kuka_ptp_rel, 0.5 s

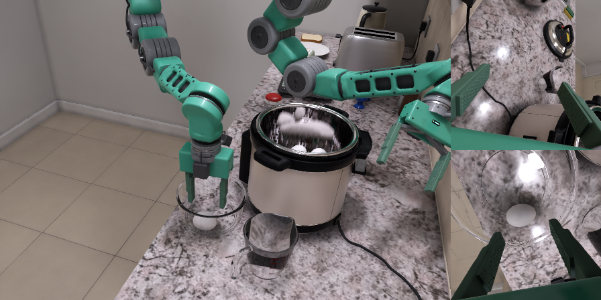R joints -41 7 62 32 41 -120 79, 438 142 92, 5 5 -100, -5 100 4, 66. L joints 64 -35 80 70 94 -121 -172, 362 545 239, 76 -23 -61, 5 -91 40, 104. Torso joints 494. Camera 1098 390 716, -79 -25 -56, -33 94 4

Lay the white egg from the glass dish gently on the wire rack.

R: PTP_REL {A1 -0.01, A2 2.53, A3 -7.11, A4 -2.15, A5 -3.80, A6 6.63, A7 -4.02}
